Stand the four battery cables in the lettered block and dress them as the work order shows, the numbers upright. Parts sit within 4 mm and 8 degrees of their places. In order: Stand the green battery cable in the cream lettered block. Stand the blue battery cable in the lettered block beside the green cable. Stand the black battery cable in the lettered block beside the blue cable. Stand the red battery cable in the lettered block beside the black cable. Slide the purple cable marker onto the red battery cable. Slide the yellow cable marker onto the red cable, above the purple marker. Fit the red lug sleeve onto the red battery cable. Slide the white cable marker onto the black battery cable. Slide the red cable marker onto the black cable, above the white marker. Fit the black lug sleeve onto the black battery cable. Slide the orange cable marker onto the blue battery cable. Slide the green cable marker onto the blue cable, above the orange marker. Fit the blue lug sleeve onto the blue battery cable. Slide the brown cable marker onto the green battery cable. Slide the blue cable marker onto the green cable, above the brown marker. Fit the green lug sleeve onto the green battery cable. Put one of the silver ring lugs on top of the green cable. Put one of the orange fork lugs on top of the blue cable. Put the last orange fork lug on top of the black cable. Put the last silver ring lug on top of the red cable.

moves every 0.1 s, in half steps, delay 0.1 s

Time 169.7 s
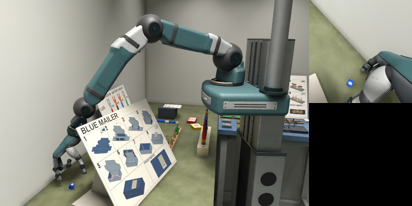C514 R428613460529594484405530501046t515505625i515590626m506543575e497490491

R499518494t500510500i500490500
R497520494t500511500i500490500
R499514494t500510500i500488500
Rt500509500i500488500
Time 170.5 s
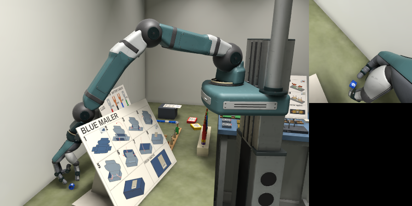C514 R428617459529594484405530501015t515526625i516568626m506543575e496494490

Rt500504499i500493499m500500499
Rt500502500i500499500m500501500
hold
hold
R500502500
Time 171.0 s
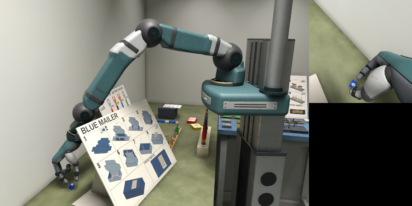C514 R428617459529594484405530501013t515527625i516566626m506544574e496494490

R500510500
R500518500
R500522500
R500520498
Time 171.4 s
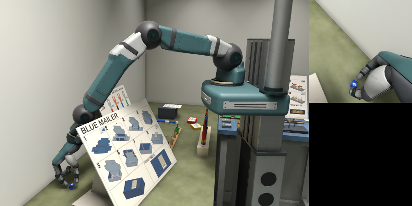C514 R428620458529594484405530501013t515527625i516566626m506544574e495496490

R500512500
Rm500499500
Ri499500500
Rt500506500i500495500
Ri500495500
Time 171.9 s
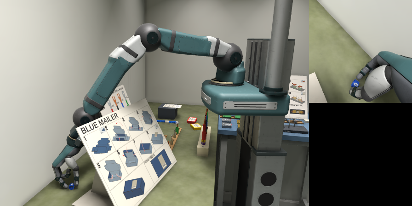C514 R428621458529594484404529501012t515527625i516565626m506543574e495498490

Rt500506500i500494500
Rt500506500i500494500
Rt500504499i500496499
Rt500508497i501493497m500500498
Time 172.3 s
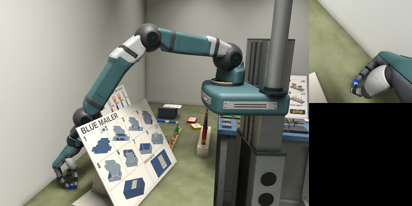C514 R428621458529594484405530501005t515532625i515560626m506543574e495498490

Rt501511496i502491496m500500497
hold
Rt501511497i502490497m500500497
Rm500500497
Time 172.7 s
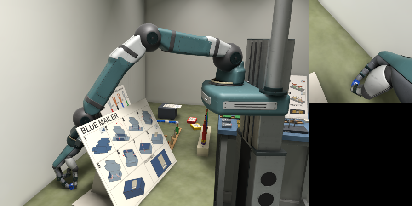C514 R428621458529594484405530501003t515533624i516560625m506543571e495498490

Rm500500497
hold
Ri501490497m500500497
hold
hold
